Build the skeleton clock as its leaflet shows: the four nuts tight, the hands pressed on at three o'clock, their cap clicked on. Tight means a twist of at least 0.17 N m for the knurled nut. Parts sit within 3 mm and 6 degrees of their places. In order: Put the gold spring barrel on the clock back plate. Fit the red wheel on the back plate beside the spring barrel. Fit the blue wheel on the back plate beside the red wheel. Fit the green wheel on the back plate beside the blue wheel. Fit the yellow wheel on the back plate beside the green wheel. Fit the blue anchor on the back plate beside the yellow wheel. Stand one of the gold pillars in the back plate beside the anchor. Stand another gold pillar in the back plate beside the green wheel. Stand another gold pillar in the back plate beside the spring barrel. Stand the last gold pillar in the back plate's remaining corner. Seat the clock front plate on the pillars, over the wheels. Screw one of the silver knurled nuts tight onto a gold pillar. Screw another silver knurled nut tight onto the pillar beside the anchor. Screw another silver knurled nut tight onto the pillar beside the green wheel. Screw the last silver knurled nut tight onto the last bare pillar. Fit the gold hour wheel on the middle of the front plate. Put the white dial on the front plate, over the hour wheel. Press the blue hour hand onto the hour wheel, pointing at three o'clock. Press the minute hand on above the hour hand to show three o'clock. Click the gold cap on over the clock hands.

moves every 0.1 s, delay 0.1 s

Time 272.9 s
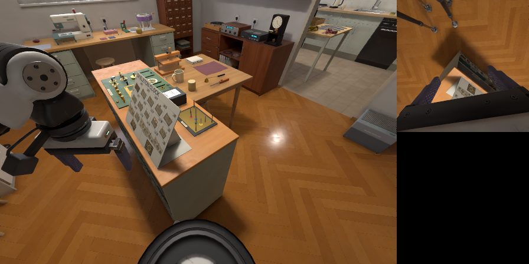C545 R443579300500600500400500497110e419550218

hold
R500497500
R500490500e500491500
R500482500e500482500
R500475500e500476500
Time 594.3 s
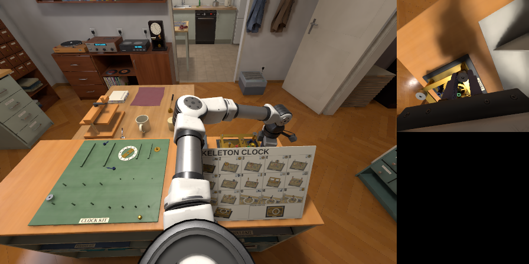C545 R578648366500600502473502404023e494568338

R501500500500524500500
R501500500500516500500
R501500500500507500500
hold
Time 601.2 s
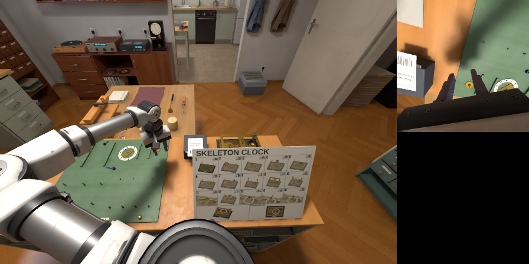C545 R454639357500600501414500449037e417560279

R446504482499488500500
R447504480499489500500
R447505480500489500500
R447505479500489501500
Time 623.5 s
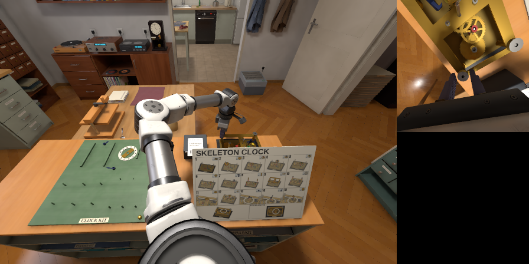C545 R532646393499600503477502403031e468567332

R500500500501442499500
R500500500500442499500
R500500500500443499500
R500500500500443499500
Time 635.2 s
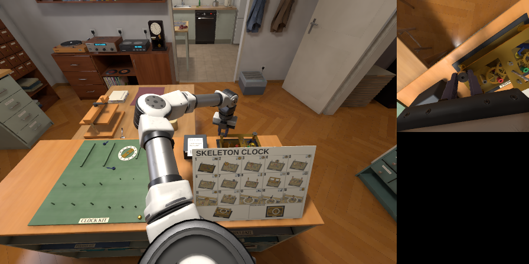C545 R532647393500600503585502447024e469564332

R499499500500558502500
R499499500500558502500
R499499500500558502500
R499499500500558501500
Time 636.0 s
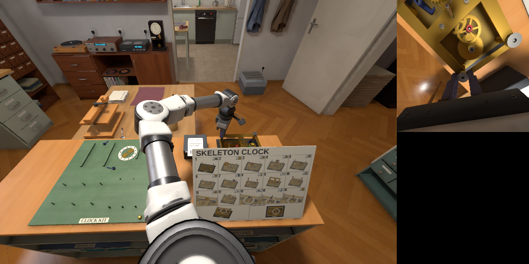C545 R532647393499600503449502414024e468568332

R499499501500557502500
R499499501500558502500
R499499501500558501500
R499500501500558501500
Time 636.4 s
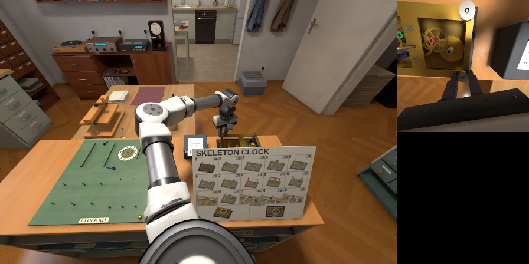C545 R532647393499600502402499479024e468570332

R499500501500558501500
R499500501500554501500
R499500501501535501500
hold
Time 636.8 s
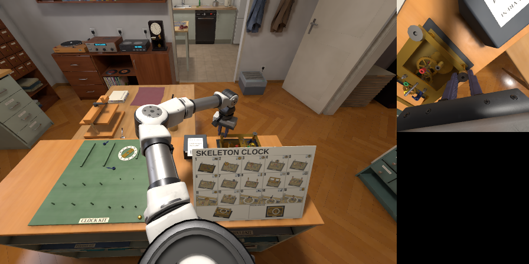C545 R532647393499600503417498556024e467572332

hold
R499500501500500501500
hold
hold
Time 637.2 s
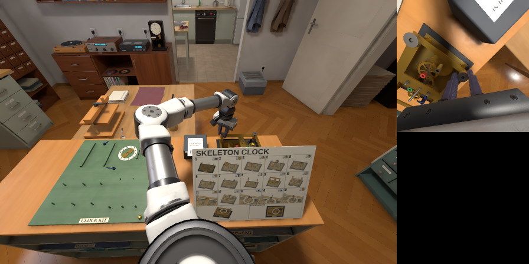C545 R532647393499600503419498558024e467572332

R499500501500499500510
R499500501500499500508
hold
hold
R501499500501496500500
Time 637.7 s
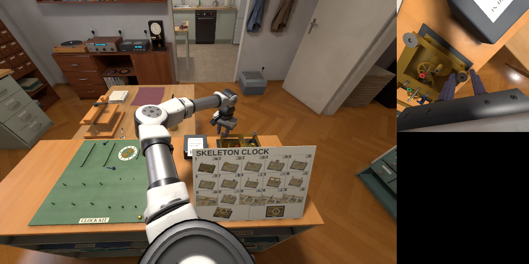C545 R532647394499600502418498558034e467572332

R501499500501477500500
R500500500500456500500
R500500500500445499500
R500500500500443499500
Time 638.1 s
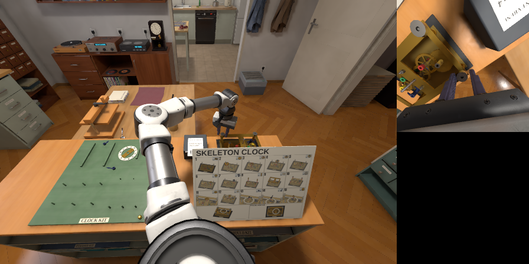C545 R532647394499600503405498530032e467571332

R500500499500442499500
R500501499500442499500
R500501500500442499500
R500500500500442499500
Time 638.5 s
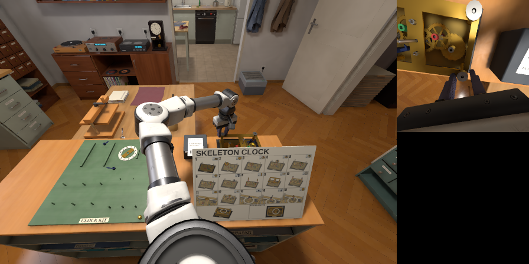C545 R532647393499600503413500451032e467570332

R500499500501442499500e503492501
R500500500501443499500
R500500500500443499500
R500500500500442499500
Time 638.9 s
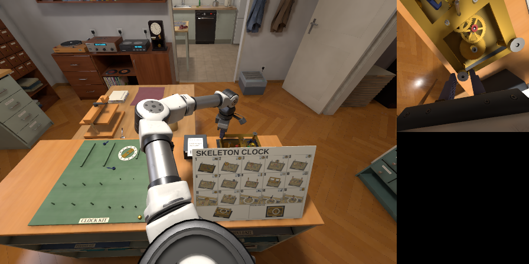C545 R532647394499600503477503403032e468567332

R500500500501442499500
R501500499501442499500
R501500500500443499500
R500500500500443499500
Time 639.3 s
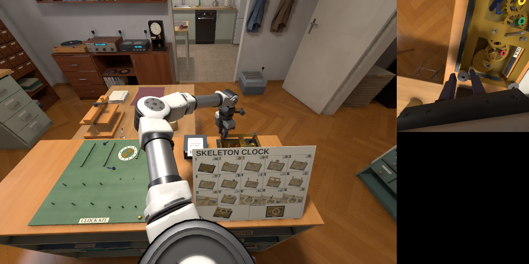C545 R532647393499600503564503423032e469565332

R500500500500442499500
R500500500500442499500
R500500500501442499500
R500501500501442499500
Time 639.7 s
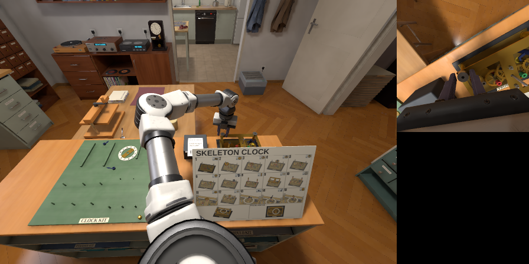C545 R532647394499600503599501484032e470563332

R500500500500442499500
R500499500500443499500
R500500500500443499500
R500500500500442499500
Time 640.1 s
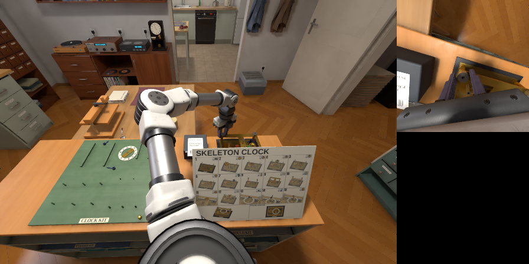C545 R532647393499600503572498569032e472559332

R500500500500442499500
R500500500500442500500
R500501499500442500500
R500500500500446499500
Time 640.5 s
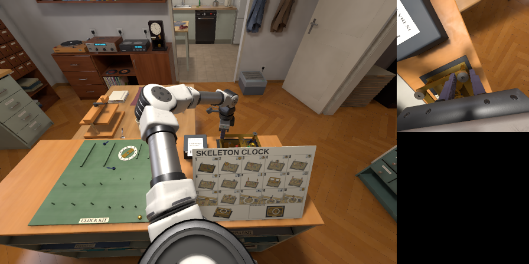C545 R532647393499600503508497600032e473556332

R500500499500466499500
R500499500500486500500
R500500500
hold
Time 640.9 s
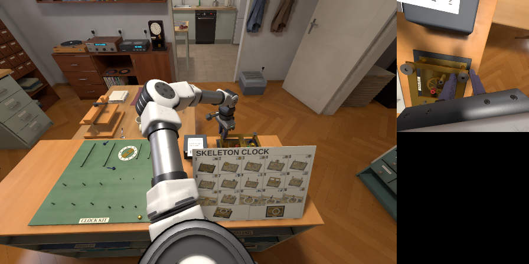C545 R532647393499600503457497590032e475553332

R500500500500501500469
R500500500
hold
hold
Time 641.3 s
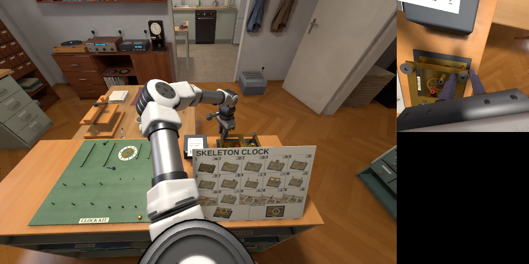C545 R532647393499600503458497591032e475554332

hold
hold
R500500500500503500500
R500500500500521500500
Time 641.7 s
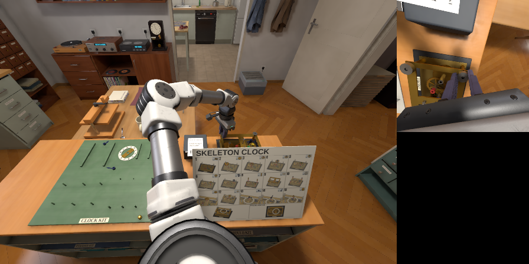C545 R532647393499600503458497591024e475554332

R500500500500542501500
R500500500500553501500
R500500500500555501500
R500500500500555501500
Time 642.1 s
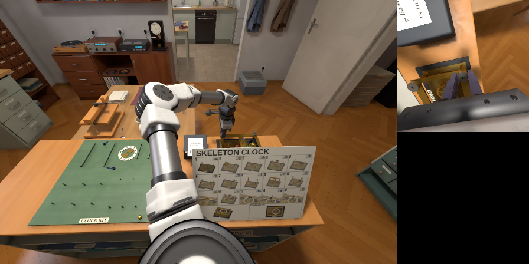C545 R532647393499600503505497600024e474556332

R500500500499555501500
R500500500499555501500
R500500500499554501500
R500500500500554501500
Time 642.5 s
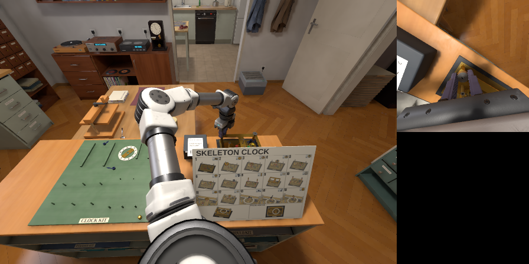C545 R532647393499600503574499567024e472560332

R500500500500555501500
R499500500500555501500
R499500500500555501500
R499500500500555501500
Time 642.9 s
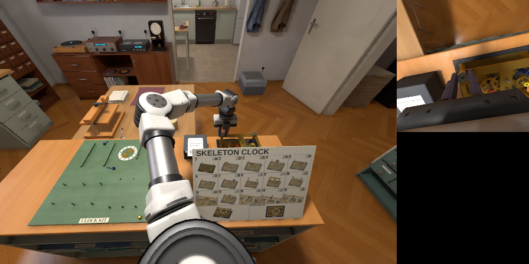C545 R532647393500600503599501486024e469563332

R499500500500555502500
R499500500500555502500
R499500500500555502500
R499500500500555502500
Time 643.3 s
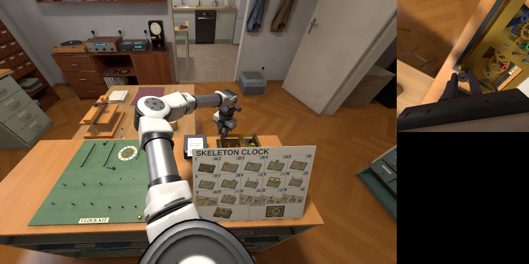C545 R532647393500600503560502420024e468566332

R499500500500555502500
R499500500500555501500
R499500500500555501500
R499500501500555501500
